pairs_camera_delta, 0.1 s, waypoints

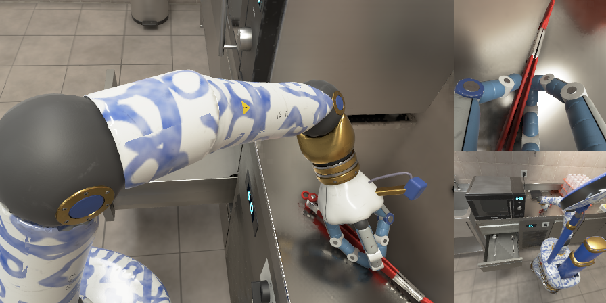R 216 162 555, 40 87 28, -80 48 -36, 5, tips 0 -19 144, 8 2 145, -4 3 144. Camera 965, 8 -63 -77

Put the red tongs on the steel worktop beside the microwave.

position x=+0 y=+0 z=-1 rotation rx=-0.4 ry=-0.1 rz=-0.1 grip=-5 thumb thumb_x=+0 thumb_y=+22 thumb_z=-11 index index_x=-8 index_y=+1 index_z=-2 middle middle_x=+0 middle_y=-1 middle_z=-1
